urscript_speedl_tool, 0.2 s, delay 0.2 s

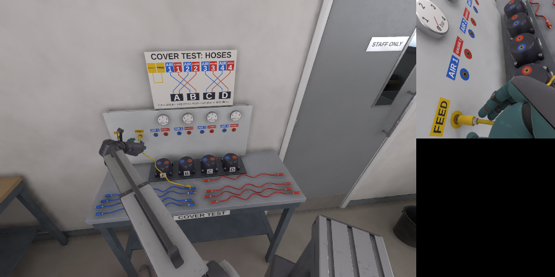R -410 633 863, -29 32 90, 87 49 10, 29, tips 22 26 122, 21 67 122, 4 74 123, -11 73 120, -28 73 108. Base. Head -64 35. Camera 1696, 0 58 82, 100 0 0

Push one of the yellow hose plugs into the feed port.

speedl(in_tool([0.000, 0.000, 0.000, 0.00, 0.00, 0.00]), a=5)
rq_move(242)
set_thumb([0.000, 0.080, -0.010])
set_index([0.000, -0.031, -0.006])
set_middle([0.000, 0.000, 0.000])
set_ring([0.000, 0.000, 0.000])
set_little([0.000, 0.000, 0.000])
set_base([0.000, 0.000, 0.00])
set_head([0.00, 0.00])
